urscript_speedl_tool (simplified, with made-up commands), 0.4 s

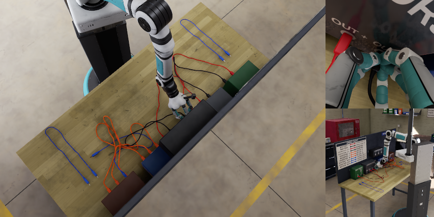R 172 1296 374, 48 66 -58, -86 23 -45, 5, tips 0 -8 143, 8 -2 143, 4 8 143, -4 14 146, -12 -9 145. Base. Camera 1351, 4 95 31, 100 -4 0

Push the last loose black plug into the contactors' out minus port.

speedl(in_tool([-0.015, 0.007, -0.018, 0.00, 0.00, 0.00]), a=5)
rq_move(244)
set_thumb([0.000, -0.042, 0.027])
set_index([0.062, -0.017, 0.047])
set_middle([0.035, 0.053, 0.048])
set_ring([-0.038, 0.068, 0.055])
set_little([-0.070, -0.038, 0.055])
set_base([0.001, 0.000, 0.000])
